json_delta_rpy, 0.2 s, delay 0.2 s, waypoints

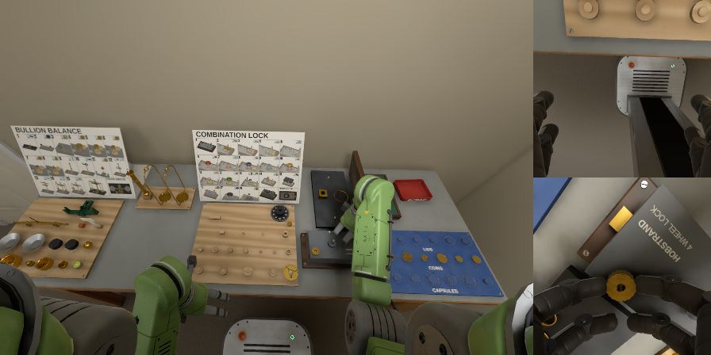R 429 -268 71, 0 0 -100, -69 72 0, 21, tips 18 -19 131, 18 18 131, -18 12 129, -18 -12 129. L 188 187 121, 0 0 -100, 0 -100 0, 126, tips 18 74 147, 18 -74 147, -18 -74 147, -18 74 147. Base. Camera 105 2 797, 61 1 -79, 2 -100 0

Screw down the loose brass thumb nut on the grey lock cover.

{"right": {"position": {"x": 4.4, "y": -15.9, "z": 0.0}, "rotation": {"roll": 0.0, "pitch": 0.0, "yaw": -55.3}, "grip": 0.04, "thumb": {"thumb_x": 0.0, "thumb_y": 6.0, "thumb_z": -2.2}, "index": {"index_x": 0.0, "index_y": -9.7, "index_z": -4.1}, "middle": {"middle_x": 0.0, "middle_y": -3.6, "middle_z": -1.4}, "ring": {"ring_x": 0.0, "ring_y": 4.2, "ring_z": -1.9}}, "left": {"position": {"x": 0.3, "y": 0.3, "z": -0.1}, "rotation": {"roll": 0.0, "pitch": 0.1, "yaw": 0.0}}, "base": {"forward": 0.7, "left": 0.4, "turn_left": 0.0}}
